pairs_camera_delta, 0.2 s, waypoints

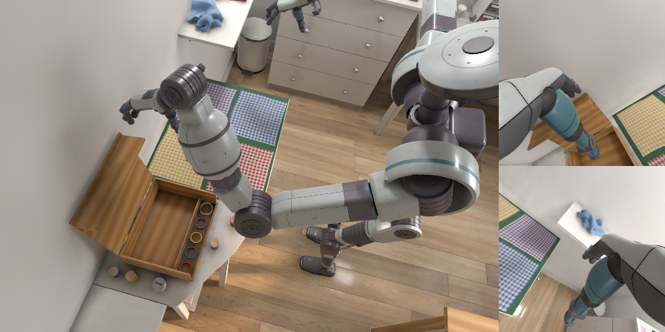R 151 -582 1412, 0 33 94, -95 -30 10, 119, tips 21 -14 152, 30 130 154, 6 130 155. L -273 -126 1001, -9 48 87, 95 29 -7, 119, tips 21 13 152, 30 -130 154, 6 -130 154. Base. Camera 1328, 9 -48 -87

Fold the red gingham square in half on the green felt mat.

R: position x=+12 y=+7 z=+32 rotation rx=+4.0 ry=+1.7 rz=-0.2 | L: position x=+0 y=+0 z=+0 rotation rx=-0.1 ry=+0.0 rz=+0.0 | base forward=+0 left=+0 turn_left=+0.0
